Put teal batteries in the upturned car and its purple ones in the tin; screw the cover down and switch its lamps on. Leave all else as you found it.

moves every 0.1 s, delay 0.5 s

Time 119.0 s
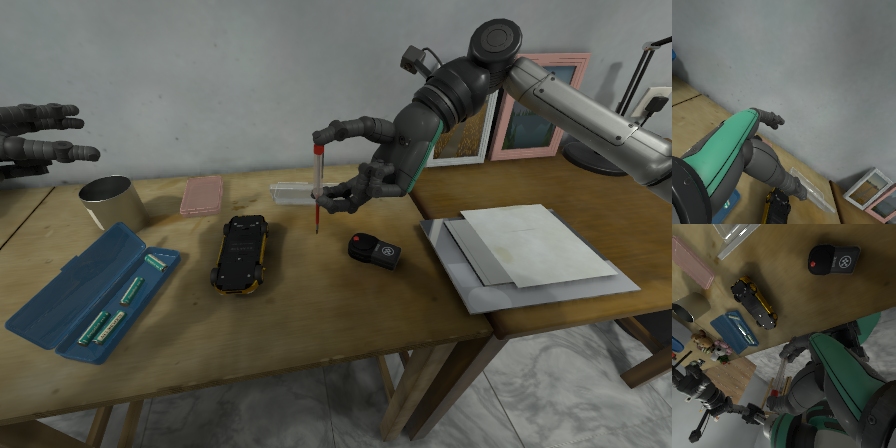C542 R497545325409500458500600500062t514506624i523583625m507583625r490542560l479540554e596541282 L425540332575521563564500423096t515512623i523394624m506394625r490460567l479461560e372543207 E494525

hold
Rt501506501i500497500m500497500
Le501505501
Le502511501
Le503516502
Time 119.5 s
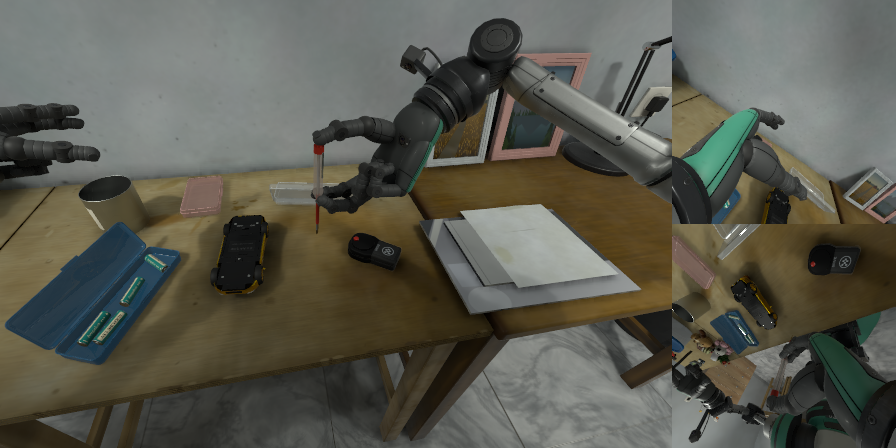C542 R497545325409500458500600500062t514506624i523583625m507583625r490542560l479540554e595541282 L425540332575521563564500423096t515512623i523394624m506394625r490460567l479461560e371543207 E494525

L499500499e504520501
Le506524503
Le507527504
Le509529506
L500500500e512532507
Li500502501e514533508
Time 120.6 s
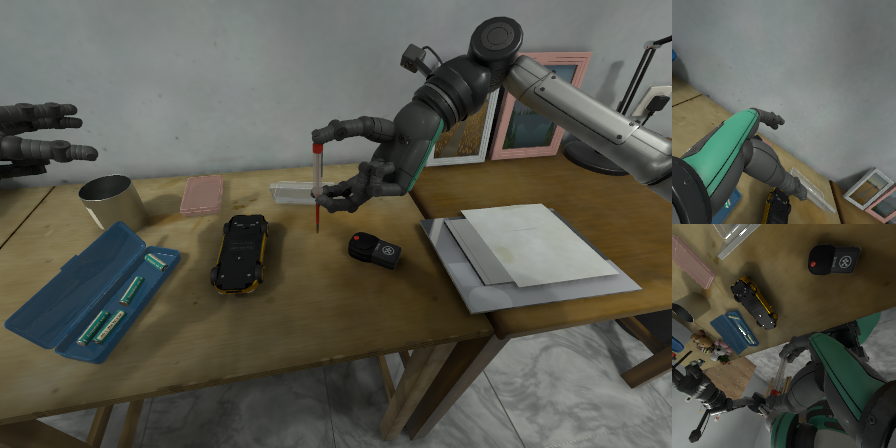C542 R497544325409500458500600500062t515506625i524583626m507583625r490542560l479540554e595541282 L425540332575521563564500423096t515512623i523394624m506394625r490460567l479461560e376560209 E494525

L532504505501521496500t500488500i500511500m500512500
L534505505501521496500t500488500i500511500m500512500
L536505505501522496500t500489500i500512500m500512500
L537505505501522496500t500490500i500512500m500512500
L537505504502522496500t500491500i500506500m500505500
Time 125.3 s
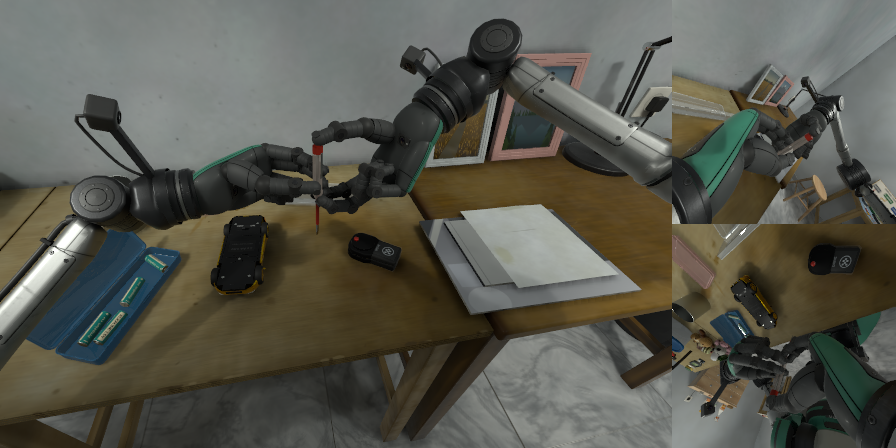C542 R497545325409500458500600500062t515506625i524583626m506583625r490542560l479540554e595541282 L495548323595501468468500405008t515465624i524441626m506441626r490459566l479460559e403583248 E494525

Lr500500497l500500498
hold
Lr500499497l500499498
hold
hold
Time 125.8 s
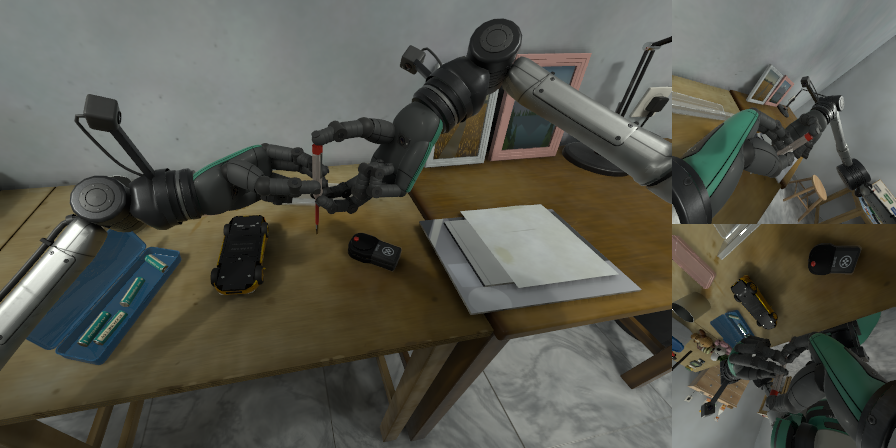C542 R497545325409500458500600500062t515506625i524583626m506583625r490542560l479540554e595541282 L495548323595501468468500405007t515464624i524442626m506441626r490460561l479460555e403583248 E494525

Lr499499499l500499499
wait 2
Rt501504500i500498500m500498500 Lr500499499l500500499
Rt500501500i500499500m500499500
Rt500499500i500501500m500501500
Rt500499500i500502500m500502500
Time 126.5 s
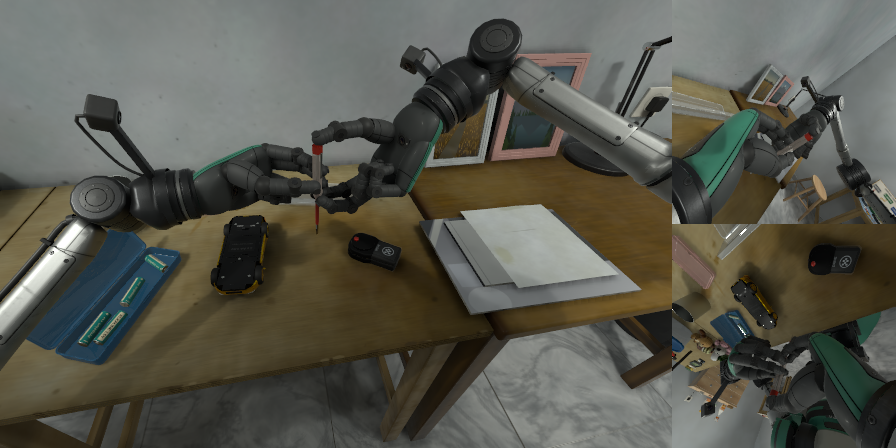C542 R497545325409500458500600500062t515506625i524583626m506583625r490542560l479540554e595541282 L495548323595501468468500405007t515464624i524442626m506441626r490458556l478458551e403583248 E494525

Rt500498500i500503500m500503500
Rt500498500i500503500m500503500
Rt500494500i500508500m500508500r500500501l500500501
Rt500492500i500510500m500510500r500499503l500499502
Rt500495500i500508500r500499504l500499504
Rt500499500r500499503l501499504
Rr500500502
Rr500500502
Rl500500501
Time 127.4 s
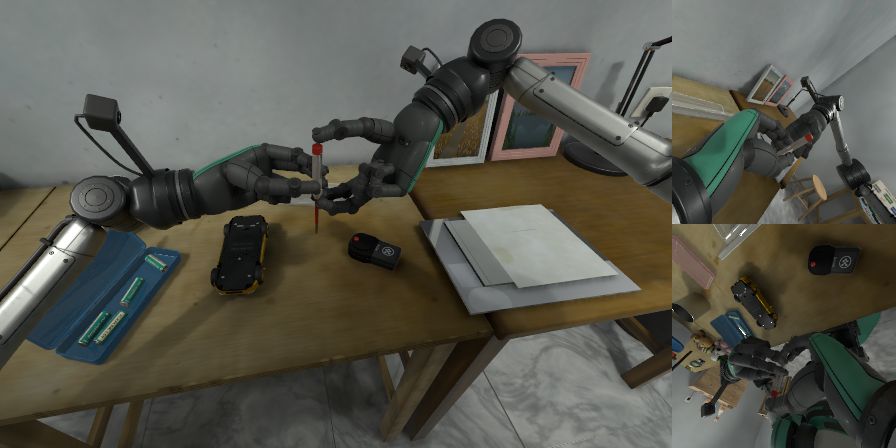C542 R497545325409500458500600500072t515501625i524588626m506588626r490542560l478540554e595541282 L495548323595501468468500405007t515464624i524442626m506442625r490458556l478458551e403583248 E494525

hold
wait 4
R508500504
R517500508
R526499512
R530499513
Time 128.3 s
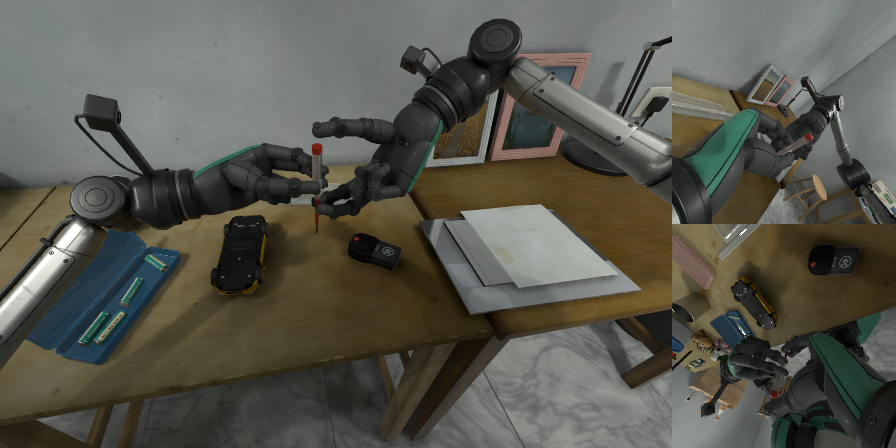C542 R497545325409500458500600500084t515497625i524596626m506596626r490540566l479539560e595541282 L495548323595501468468500405007t515464624i524442626m506442625r490458556l478458551e403583248 E494525

R535499516
R537500517 Lt502491497r500499500
R525499512
R510499505
hold
hold
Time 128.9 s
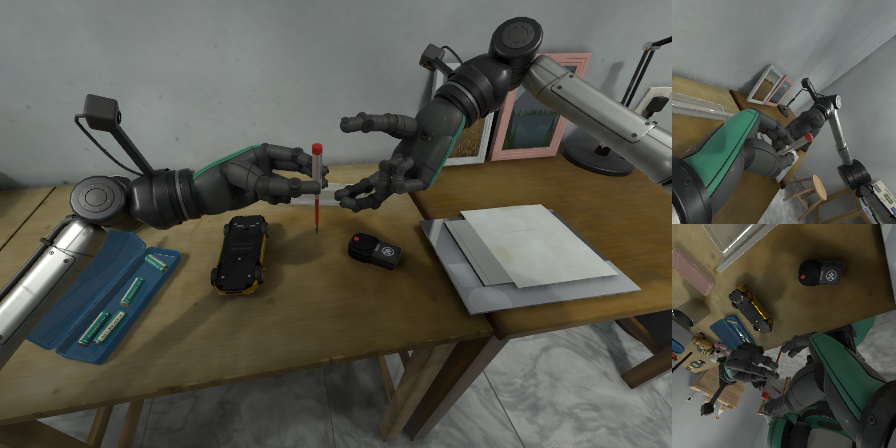C542 R506545329409500458500600500084t515497625i524596626m506596626r490540566l479539560e597541281 L495548323595501468468500405007t515464624i524442626m506442625r490458556l478458551e403583248 E494525

hold
Rt505503500i500503499m500501500
Rt533522500i501516495m500510500r499499507l500500501
Rt554548487i502529487m499526497r498507532l500500514
Rt549571468i502536478m499539490r494547553l492522540
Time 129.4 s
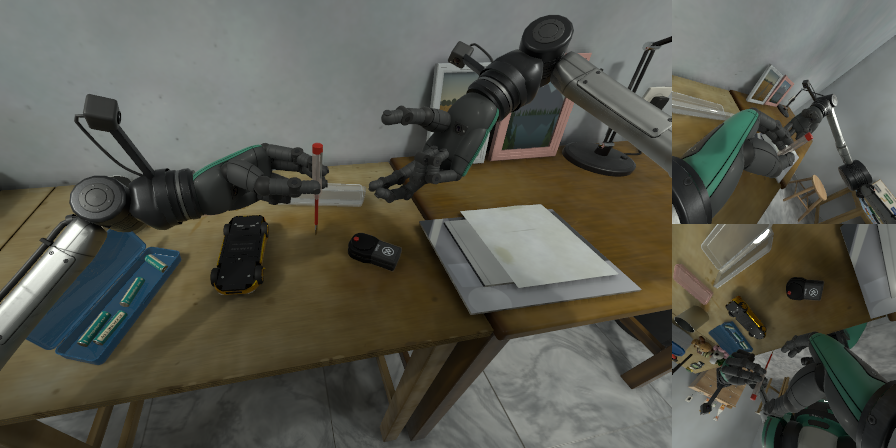C542 R517545334409500458500600500084t515497625i524596626m506596626r490540566l479539560e598540280 L495548323595501468468500405007t516464624i524442626m506442625r490457556l478458551e403583248 E494525

Rt515578454i502530478m498543479r493592531l482564536
Rt486560461i501517485m499528481r495589499l478579508
Rt485530479m499513488r499550481l488557485
Rt493508495i499499500m500502497l498517490
Rt499492506i493482515m499480513r500495504l501503496
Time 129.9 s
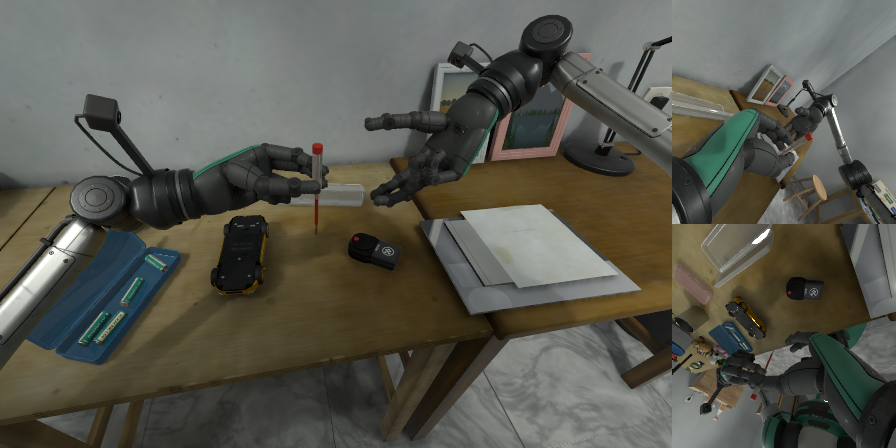C542 R516545334409500458500600500072t562531619i526619617m506616624r490542590l479538570e598540280 L495548323595501468468500405007t516464624i524442626m506442625r490457556l478458551e403583248 E494525

Rt492478514i490450527m499429516r502457517l503482511
Rt481466512i492422520m501401483r505414498l511441508
Rt469459500i497436507m503425453r506417460l516425480
Rt471466494i501465498m503469456r505453451l513447459
Ri501489498l509482467
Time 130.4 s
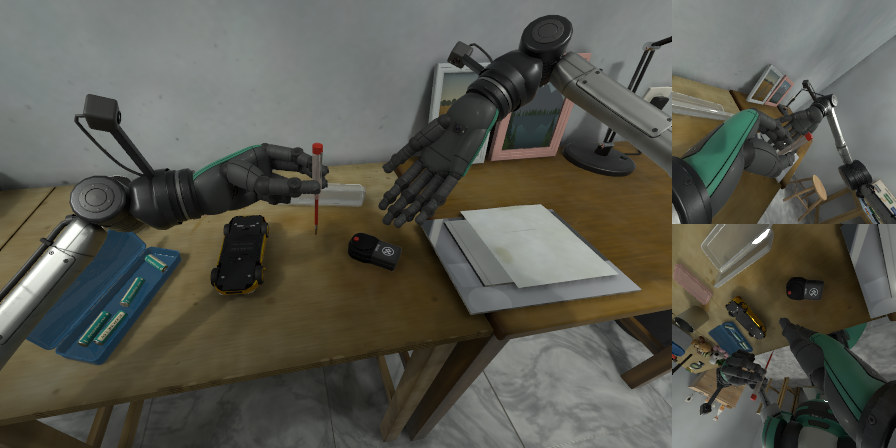C542 R516545334409500458500600500029t562600576i526639603m505649607r483638604l459618591e598540280 L495548323595501468468500405007t516464624i524442626m506442625r490457556l478458551e403583248 E494525

Rt491491497i500496499m500499494
Rt497498497i500496499r500500494l501500495
R499500501509500501500t499499498l500501496 L494501500500497500500t501488497i498507498m500506497
R498501505524499502500t499499498i501497499 L484503501500491500500t502487496i498507497
R497501507536499503500r500500499e517499486 L476505502500486500500t502486496i499508497m499507497
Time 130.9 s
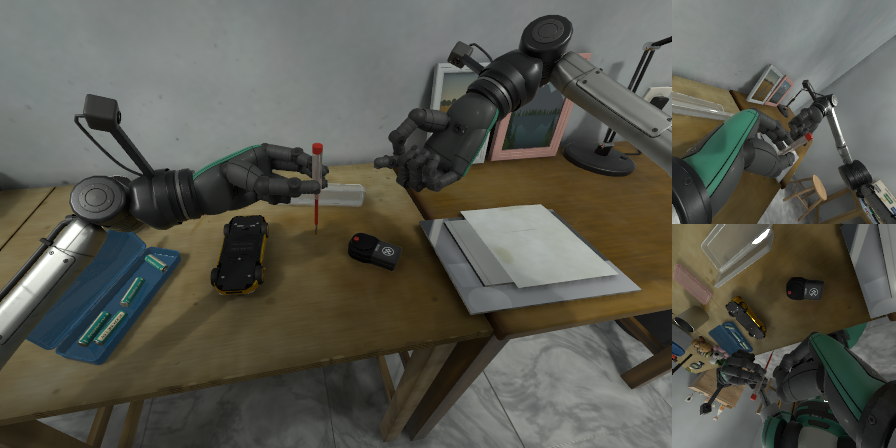C542 R516545334409500458500600500000t528550585i517554626m506544578r490540575l476539568e598540280 L495548323595501468468500405007t516464624i524442626m506442625r490457556l478458551e403583248 E494525

R496500507541498504500t499499499i500499500 L473506501500484500500
R496500506541498504500 L473506501500484500500
R496501507541499504500i500499500 L474506502500484500500
R496502507542499505500 L474505502500485499500
R496502506542498505500 L474506502500485499500
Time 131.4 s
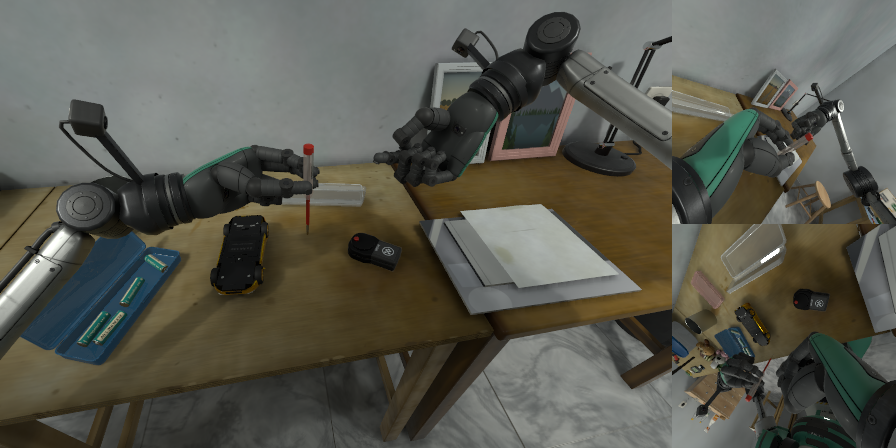C542 R516545335410507458499598520000t522545581i517549625m506543575r490540567l478539560e600541279 L491549324597502475475500403007t516464624i523442625m507442625r490457556l478458551e401583245 E494525

R495502506541498504500e515508480 L474506502500485500500
R494503506541497503500e511508484 L474506502500484500500
R492505506541496503500e506512488 L475505501501485500500
R489507505539494502500e501516493 L476505501501485499500
R485509505537491499500e494519501 L476505502500485499500
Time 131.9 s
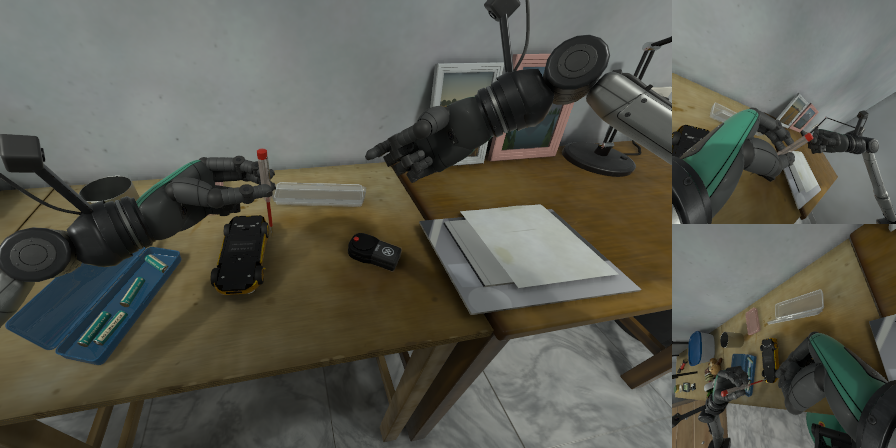C542 R514547339410529468491560580000t521544580i517548624m506543575r490540566l478539560e608543270 L477552326600501503503500400007t516464624i524443625m506443625r490457556l478458551e391580232 E494525

R479512505535487495500e486523509 L475507502500484499500
R475514505535485492500 L480506502500487500500
R473514504534485491500 L489503501
R473515503534485490500
R473515503534485490500
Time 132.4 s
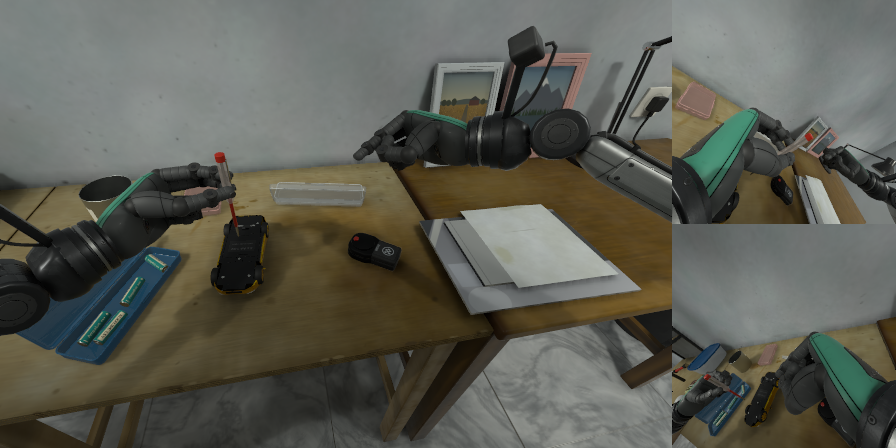C542 R510550343410542486482495598000t521544580i517548625m506543575r490540566l478539560e613549263 L464555328596500529529500404007t516464624i524443625m506443625r490457556l478458551e386577220 E494525

R472517503534484490500
R469517504533484490500
R465519503529485490500 L500500500
R463519503522487490500e467502518
R462519502514489490500
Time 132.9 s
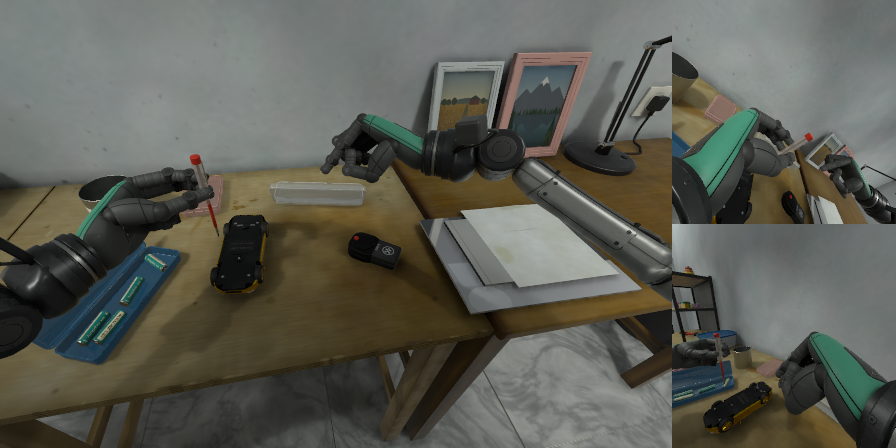C542 R497557345421561495454447571000t521544580i517548625m506543575r490540566l478539560e602561269 L458556329591500542542500409007t516464624i524443625m506443625r490457556l478458551e394587213 E494525

R462518502509491491500
R461519502506492491500
R461519502506493491500
R470514502505494493500
R485507500 Lt501486495m500506497
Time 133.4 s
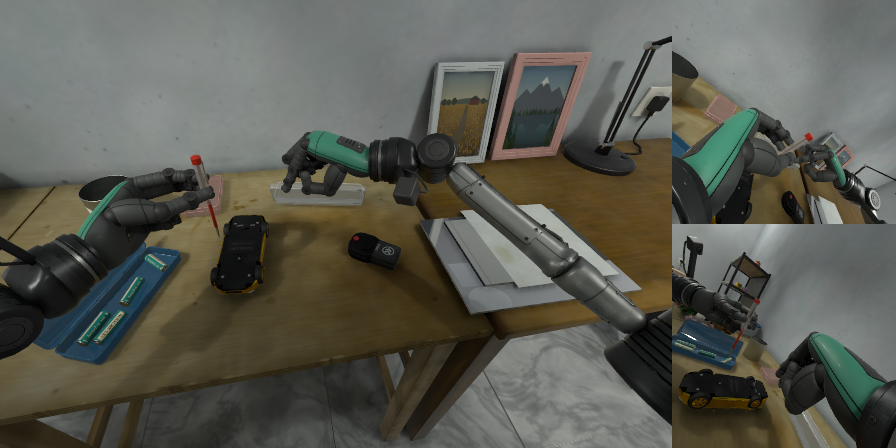C542 R481568348433574508430434527000t521544580i517548625m506543575r490540566l478539560e585569278 L458557329591500542542500409007t516464624i524443625m506443625r490457556l478458551e395587214 E494525

R497501500
hold
hold
R500510496
R500520492
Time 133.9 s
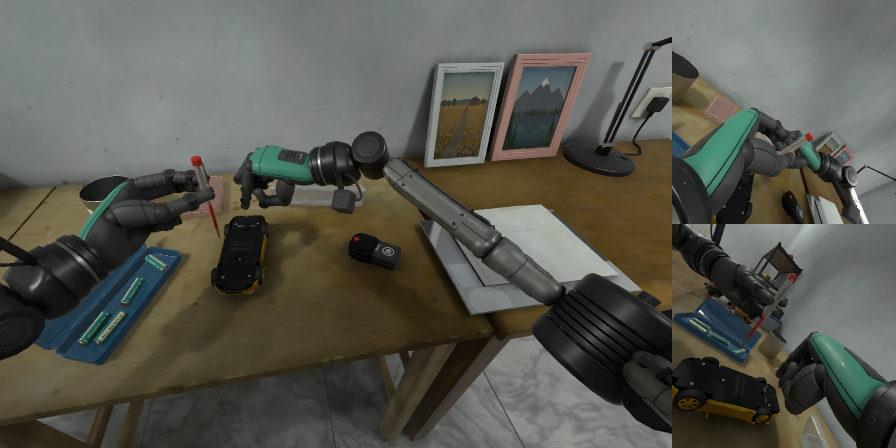C542 R464577349443582507419442510000t521544580i517548625m506543575r490540566l478539560e568567286 L458557329591500542542500409007t516464624i524443625m506443625r490457556l478458551e395587213 E494525

R500527489
R499524490500501500500e506510493
R499516493
hold
hold
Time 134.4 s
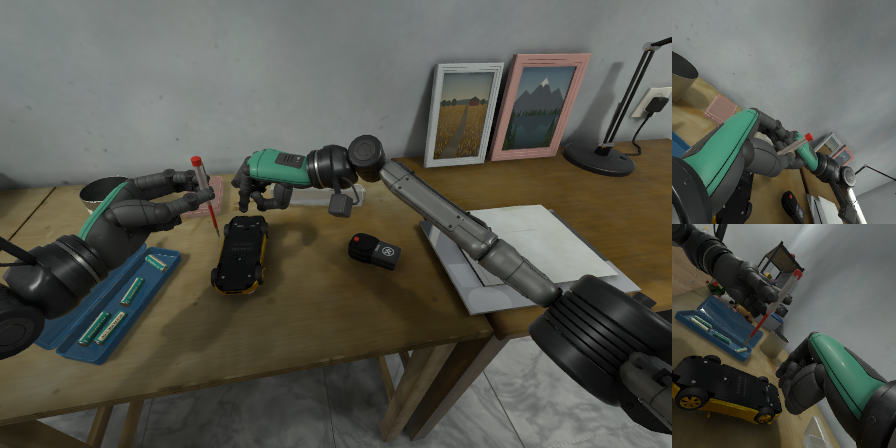C542 R464579348443582508419443510000t521544580i517548625m506543575r490540566l478539560e567567286 L458557330591500542542500409007t515464624i524443625m506442625r490457556l478458551e395587214 E494525

hold
R500501500
R500503500
R500504500
R500505500
R500505500
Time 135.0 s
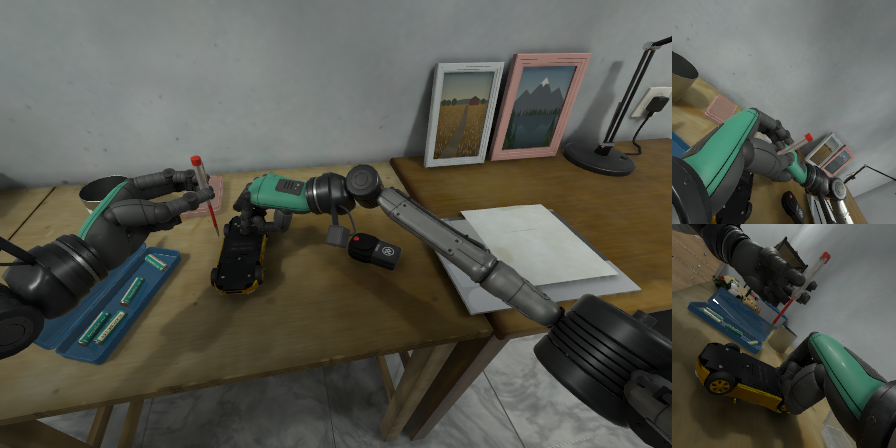C542 R463587345443582508419443511000t521544580i517548625m506543575r490540566l478539560e569571283 L458557329591500542542500409007t515464624i524443625m506442625r490457556l478458551e395587214 E494525

R501505500
R501505500
R500506500
R500499500
hold
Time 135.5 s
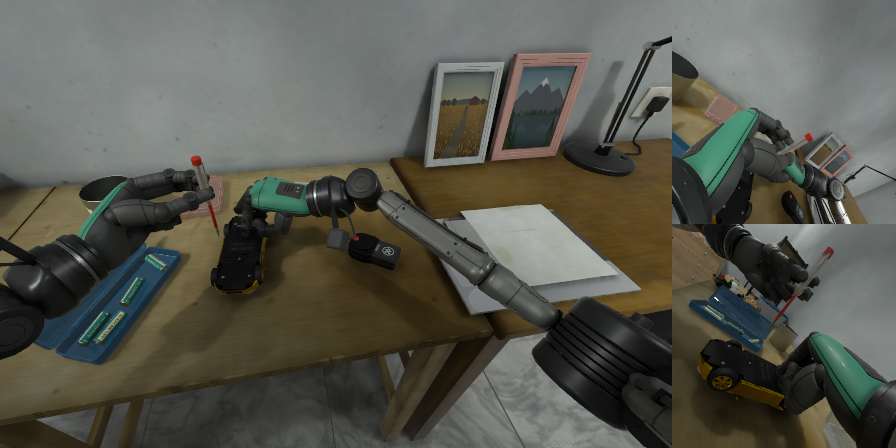C542 R463589345443582508419443511000t521544580i517548625m506543575r490540566l478539560e569572282 L458557329591500542542500409007t515464624i524443625m506442625r490457556l478458551e395587213 E494525

hold
hold
Ri500499500
Ri500499499
hold
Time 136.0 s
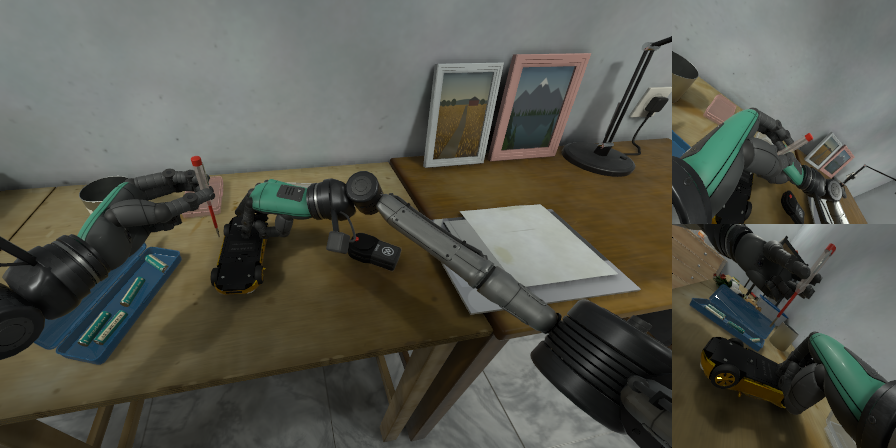C542 R464590345443582508419442511000t521544580i517549625m506543575r490540566l478539560e569573282 L458557330591500542542500409007t515464624i524443625m506442625r490457556l478458551e395587214 E494525

R500501500
R500503500i500499500
R500504500
R500504500i499501500
R500504500499499499500
hold
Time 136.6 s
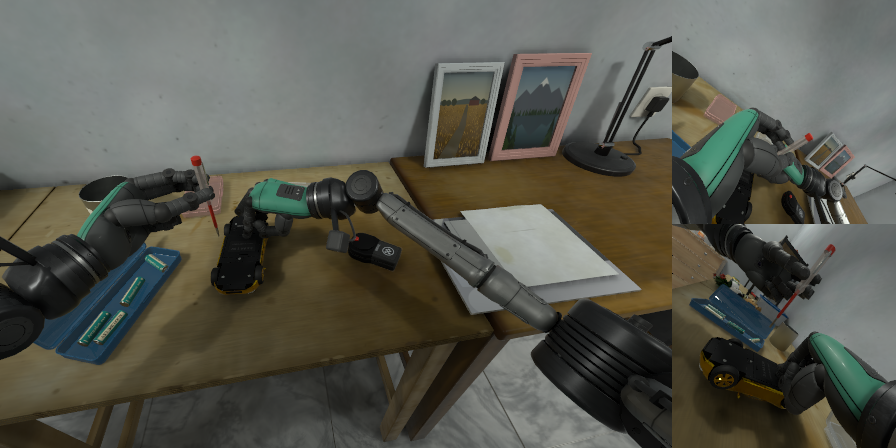C542 R463590345443582508419442511000t521544580i517546624m506543575r490540566l478539560e569572282 L458557329591500542542500409007t515464624i524443625m506442625r490457556l478458551e395587214 E494525

Ri499501500
R499504500500500500500i499502501
hold
hold
Ri500497499 L502507502
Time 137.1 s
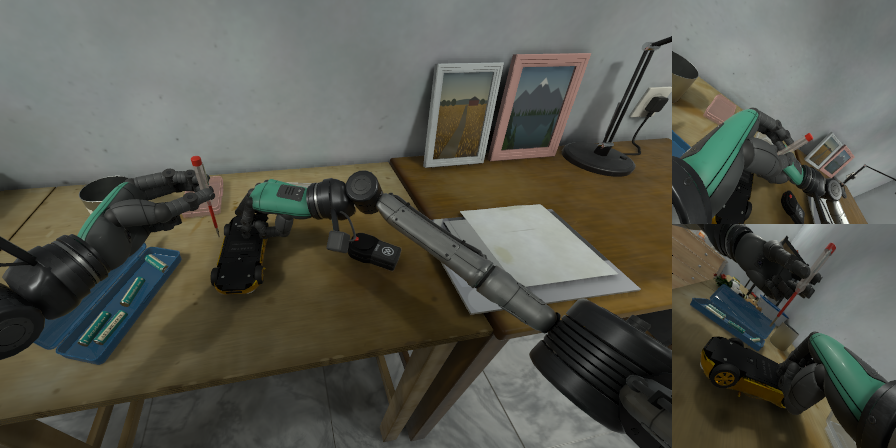C542 R463590345443582507419443511000t521544580i517549625m506543575r490540566l478539560e568573282 L458557330591500542542500409007t515464624i524443625m506442625r490457556l478458551e394587214 E494525

Ri500497499 L505514504499500499500
Ri500496499 L506518505499500498500
R500503499 L506517505499500498500
Ri501495498 L505517504
L504515503499500499500
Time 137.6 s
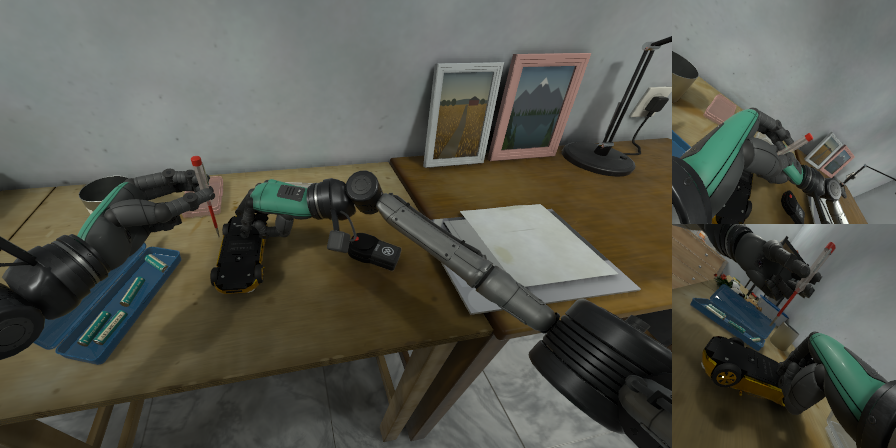C542 R463590345443582507419442511000t521544580i517551625m506543575r490540566l478539560e568573282 L458557330591500542542500409007t515464624i524443625m506442625r490457556l478458551e394587214 E494525

L502514502
L500512501
Ri500497499
L500503500
Lt502485495m500505498
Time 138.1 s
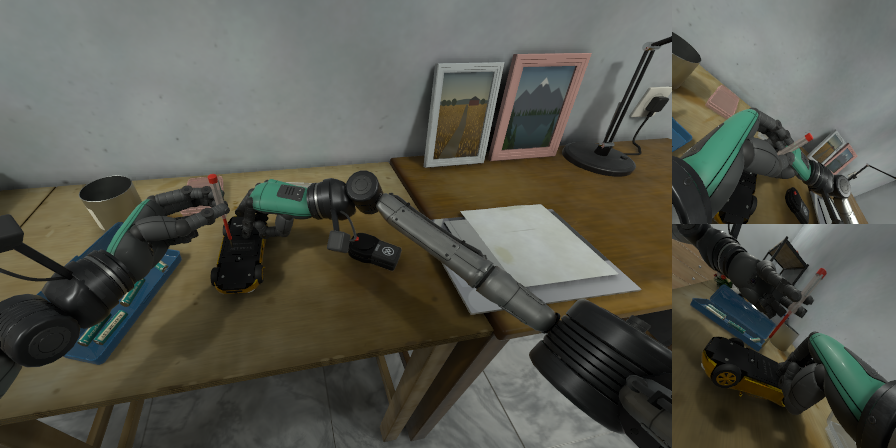C542 R463590345443582507419442511000t521544580i517549625m506543575r490540566l478539560e568573282 L461565332591499542542498409007t515464624i524443625m506442625r490457556l478458551e397589214 E494525

Ri500498499
hold
L501499499500499500500
Ri500499500 L503499498501497501500
L503499498501495501500
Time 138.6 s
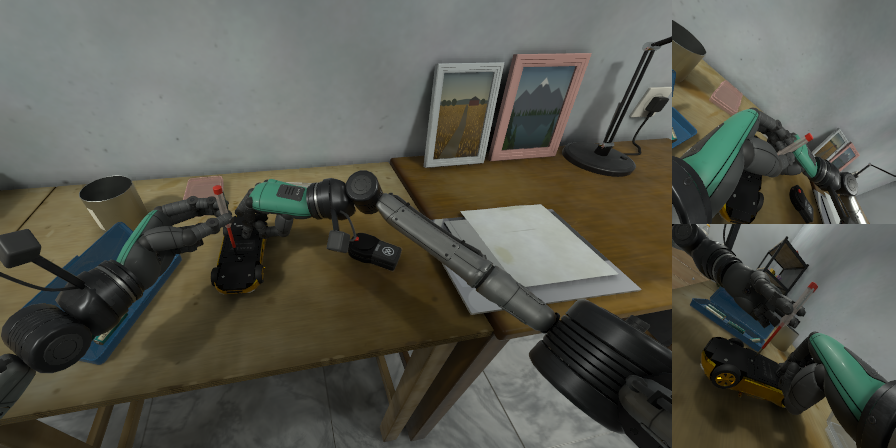C542 R463590345443582508419442511000t521544580i517548625m506543575r490540566l478539560e568573282 L461569332591499542542497409007t515464624i524443625m506442625r490457556l478458551e397589213 E494525

Ri500498499 L502500499
Ri500496499
hold
hold
L500502500
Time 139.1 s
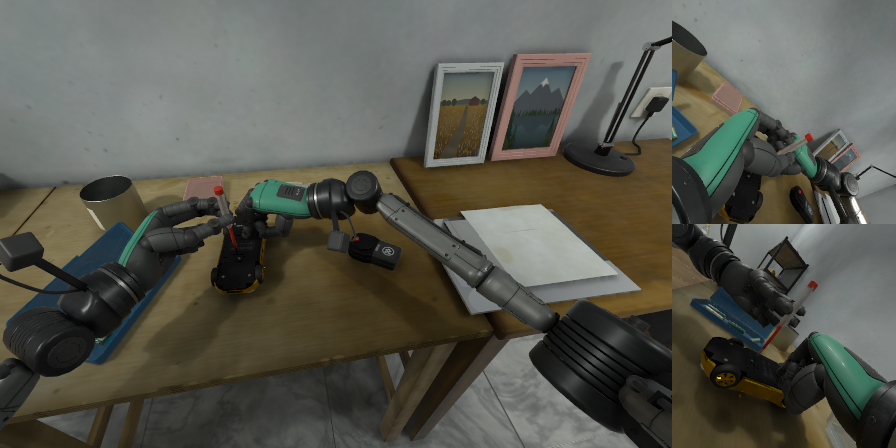C542 R463590345443582507419442511000t521544580i517549625m506543575r490540566l478539560e568573282 L461569331589499545545498411007t515464624i524443625m506442625r490457556l478458551e400591212 E494525

Ri501495498 L500503499
hold
hold
Ri500497499
hold
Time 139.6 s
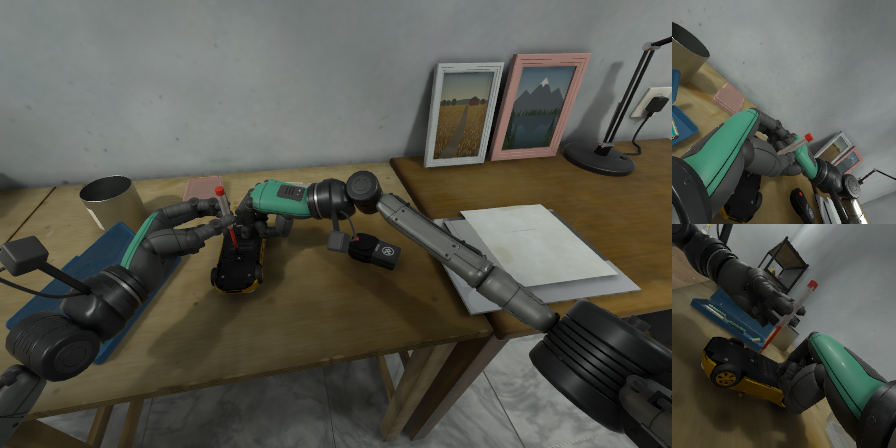C542 R463590345443582507419442511000t521544580i517549625m506543575r490540566l478539560e568573282 L462569331588499547547499412007t515464624i524443625m506442625r490457556l478458551e404594211 E494525

Ri500496499
Ri501495498 L500501500
Ri501493498 L500502500
hold
L500502500
Ri501494498 L500502500
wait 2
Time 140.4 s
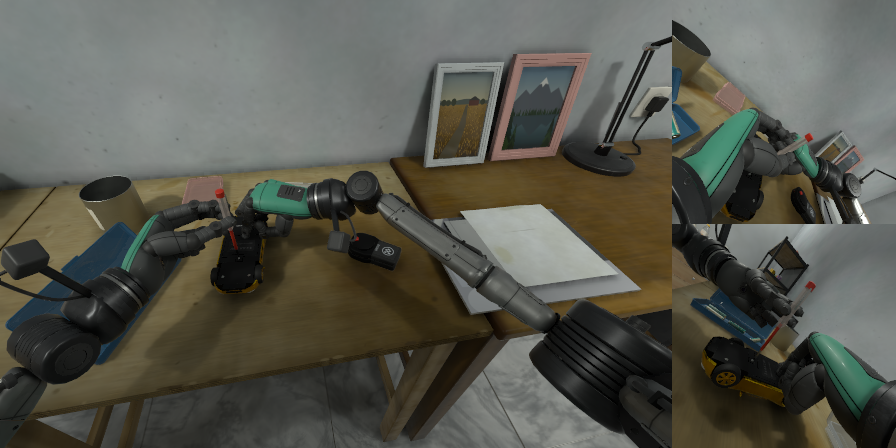C542 R463590345443582507419442511000t521544580i517549625m506543575r490540566l478539560e568573282 L462570331588499547547499412007t515464624i524443625m506442625r490457556l478458551e404594210 E494525

hold
hold
Ri501494498 L500501503496503500500
L499501505494504499500
L500501504495499500500
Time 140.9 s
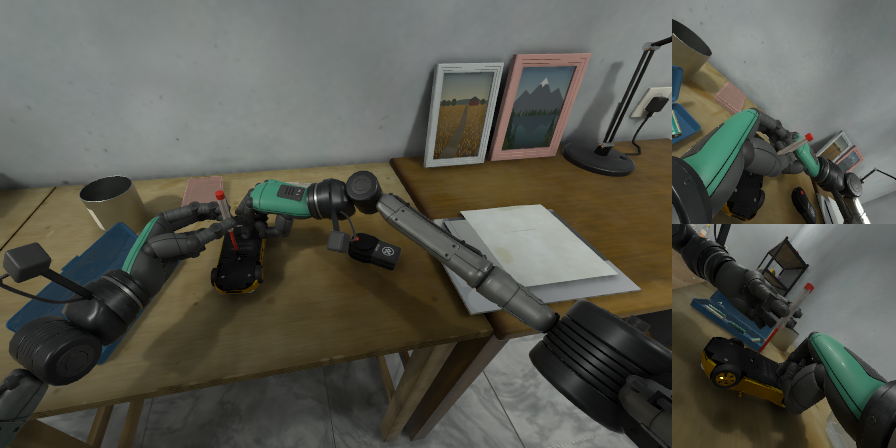C542 R463590345443582508419442511000t521544580i517548625m506543575r490540566l478539560e568573282 L461571331588499547547499412007t516464624i525442625m506442625r490457556l478458551e404594210 E494525

L501501500499493500500
Ri501494498 L501502494505493501500
L501502492510497501500
L500502495508504501500
L499501500503508501500
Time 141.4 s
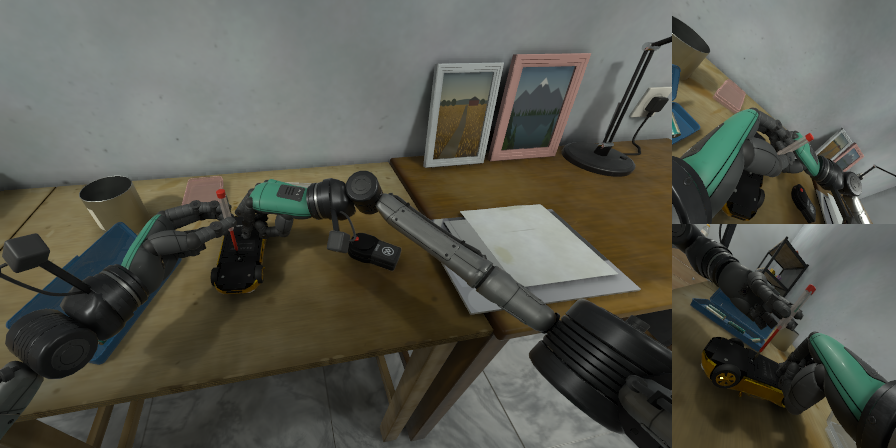C542 R463590345443582508419442511000t521544580i517548625m506543575r490540566l478539560e568573282 L461571332590500544544495410007t516464624i525442625m506442625r490457556l478458551e401592212 E494525

L497501506495507500500
L498500508490503499500
L500501506491496499500
L501501501496491500500
L501502495504492501500
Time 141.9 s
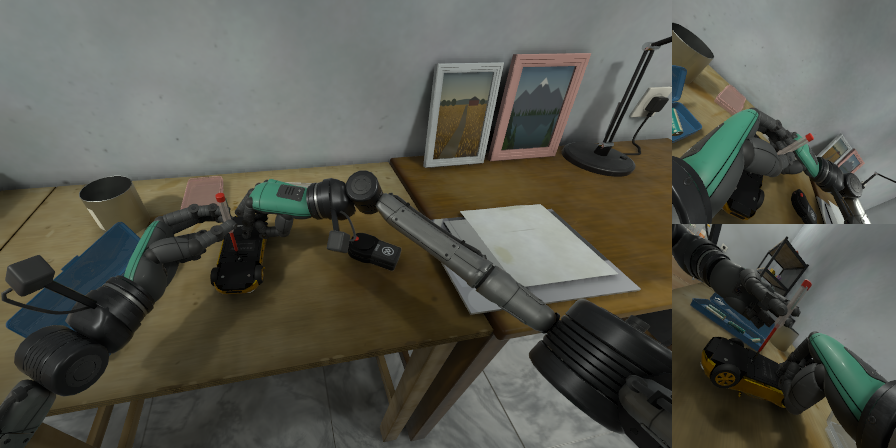C542 R463590345443582508419442511000t521544580i517548625m506543575r490540566l478539560e568573282 L462571330588497548548502412007t516464624i525442625m506442625r490457556l478458551e405595209 E494525

L501502492510497502500
L500502495509504501500
Ri501495498 L499501500503509500500
R500504500 L497501506495507500500
L498500508490503499500e489492512
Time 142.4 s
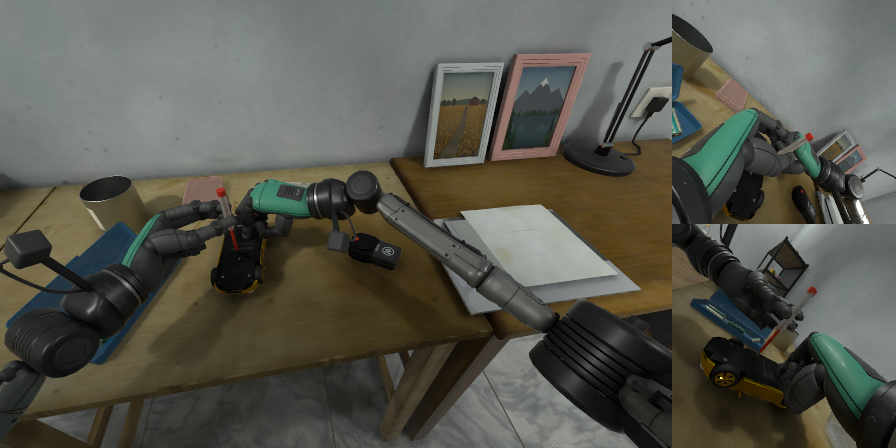C542 R463590345443582508419442511000t521544580i517547624m506543575r490540566l478539560e568573282 L461571332588501548548494412007t516464624i525442625m506442625r490457556l478458551e405595211 E494525

Ri500497499 L501501506491496499500e517513502
Ri500497499 L501501501497492500500e534524492
L501502495505493501500
L501502492510497502500
L500502495508504501500
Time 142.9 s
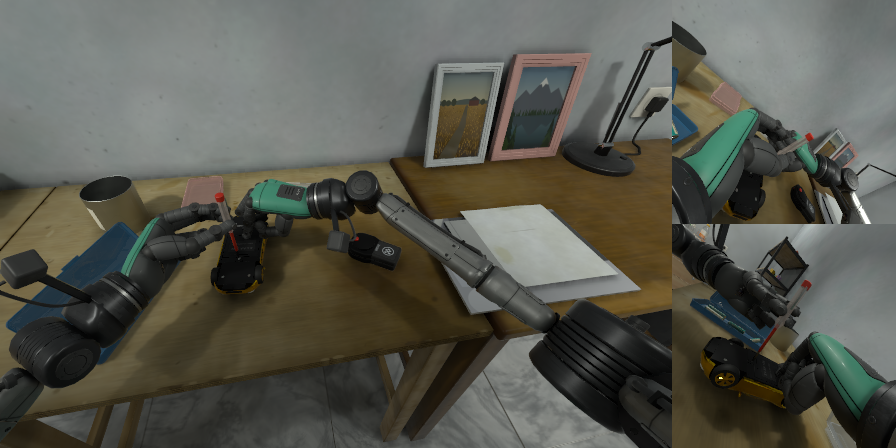C542 R463590345443582508419442511000t521544580i517547624m506543575r490540566l478539560e568573282 L462571330590498543543501410007t516464624i525442625m506442625r490457556l478458551e397589212 E494525

L499501500503508501500
L498501504498504500500
L499501504495499500500
L500501502496497499500
hold
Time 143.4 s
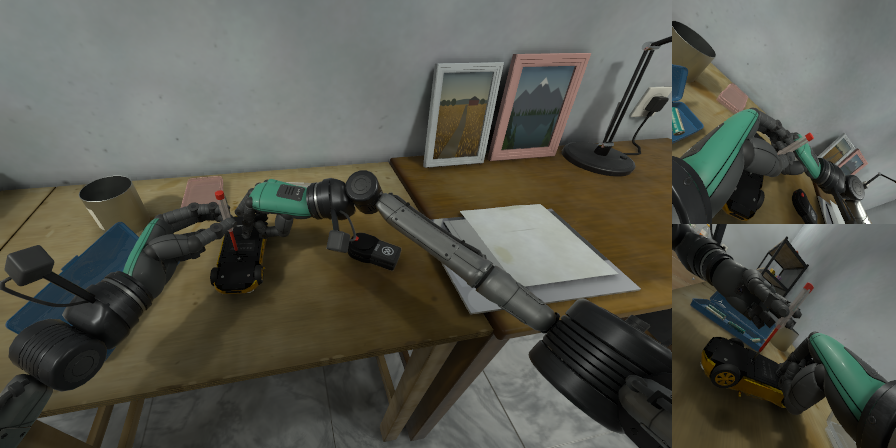C542 R463590345443582507419442511000t521544580i517548625m506543575r490540566l478539560e568573282 L461571330587498550550500413007t516464624i525442625m506442626r490457556l478458551e406595209 E494525

L500501501499500500500
hold
hold
hold
Ri501497498 L499501503497503500500
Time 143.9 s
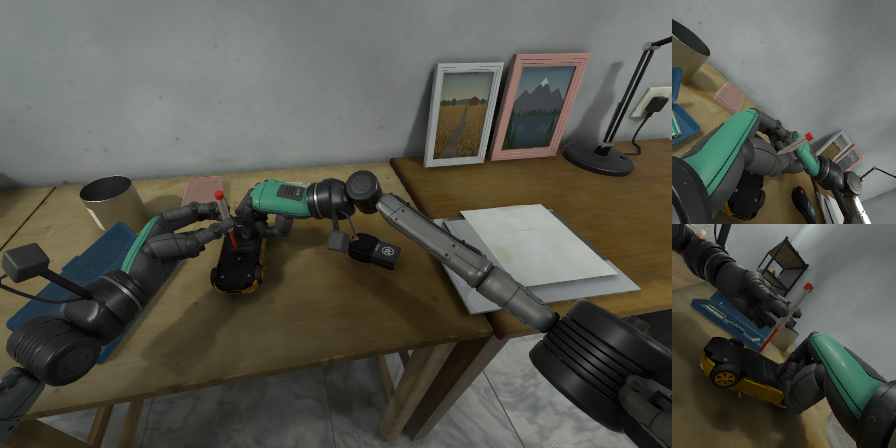C542 R463590345443582508419442511000t521544580i517548624m506543575r490540566l478539560e568573282 L461571331589499546546499411007t516464624i525442625m506442626r490457556l478458551e401592211 E494525

L499501505495504500500
L500501503496499500500
Ri500498499 L501501499499492500500
L502502494505492501500
L501502493510496501500
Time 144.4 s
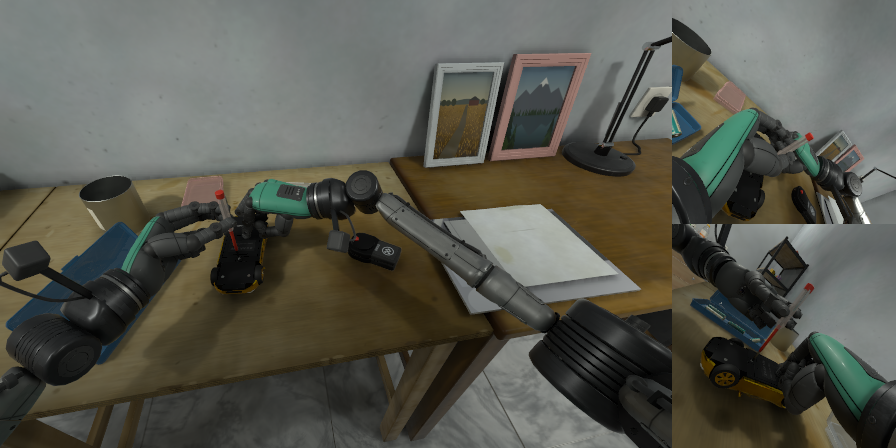C542 R463590345443582507419442511000t521544580i517548624m506543575r490540566l478539560e568573282 L461571331589499546546498411007t516464624i525442625m506442626r490457556l478458551e401592211 E494525

L500502495509505501500
Ri500499499 L499501500503510501500
L497501504497505500500
L498501504495498499500
L500501502496496499500
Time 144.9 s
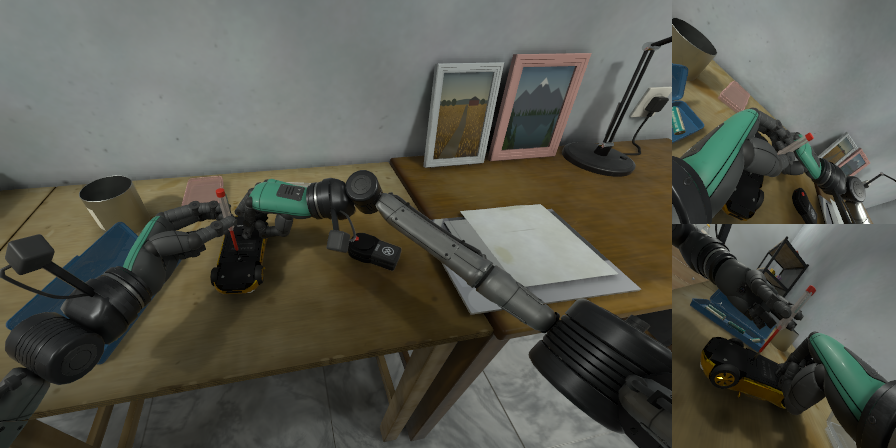C542 R463590345443582507419442511000t521544580i517547624m506543575r490540566l478539560e568573282 L461571331587500550550496413007t516464624i525442625m506442626r490457556l478458551e406596210 E494525

Ri500500499
Ri500501500
hold
hold
Ri499502500
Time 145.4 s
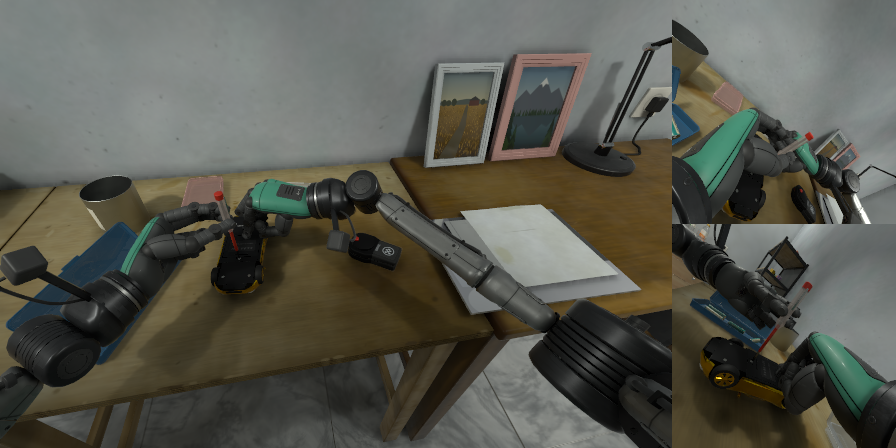C542 R463590345443582507419442511000t521544580i517547624m506543575r490540566l478539560e568573282 L461571331589498545545500411007t516464624i525442625m506442626r490457556l478458551e399591211 E494525

Ri499503500 L500502500500498500500
Ri499503501
Ri499504501 L500502500500497501500
L500502500499497501500
Ri499502500 L500502500499497500500
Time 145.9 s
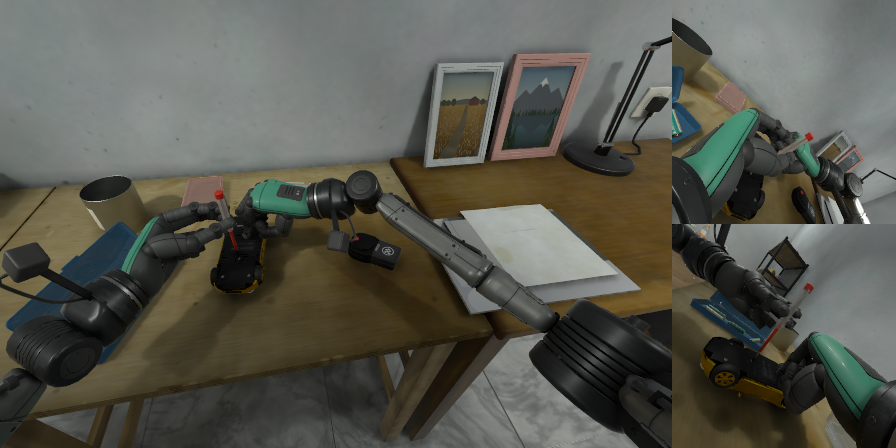C542 R463590345443582507419442511000t521544580i517547624m506543575r490540566l478539560e568573282 L461571331588499547547498412007t516464624i525442625m506442626r490457556l478458551e401592211 E494525

Ri499503500 L501502500500498500500
Ri499504501 L500502500500498500500t500486495m500507497
L500502500500497500500
hold
L500502500500497500500
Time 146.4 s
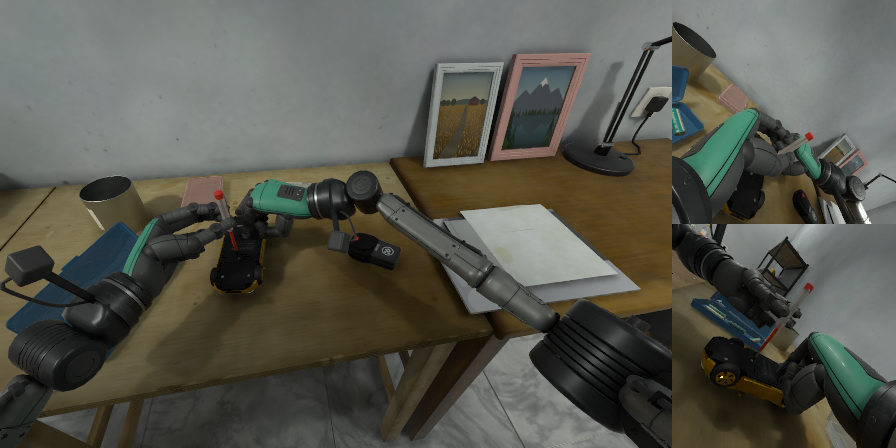C542 R463590345443582507419442511000t521544580i517549625m506543575r490540566l478539560e568573282 L461571331586499550550498414007t516464624i525442625m506442626r490457556l478458551e406595209 E494525

hold
Ri499504501 L500502500500497500500
hold
hold
hold
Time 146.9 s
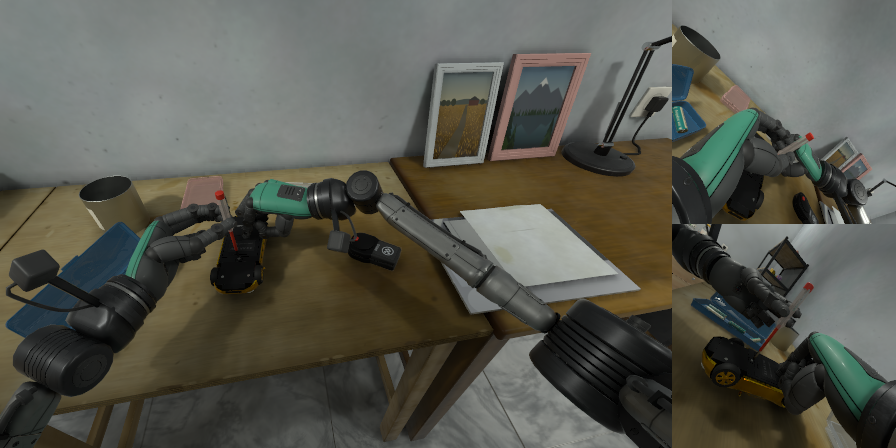C542 R463590345443582507419442511000t521544580i517549625m506543575r490540566l478539560e568573282 L461571331584499554554498416007t516464624i525442625m507442625r490457556l478458551e411598208 E494525

L500502500500497500500
L501502500499496500500
L502502500499495500500
L501502500500495501500
L500503500500495501500
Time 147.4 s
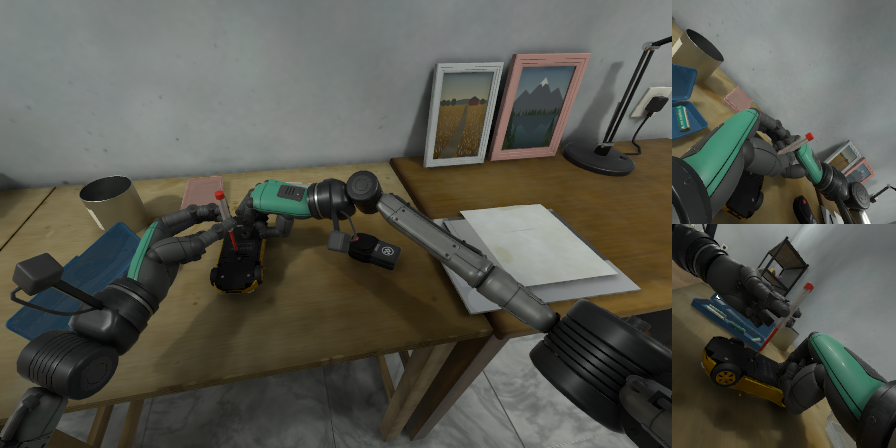C542 R464590345443582507419442511000t521544580i517550625m506543575r490540566l478539560e568573282 L461571331583499556556498417007t516464624i525442625m507442625r490457556l478458551e415600207 E494525

L500503500500495500500
L500503500500495500500e518503495
L500503500499495500500e514502496
hold
hold
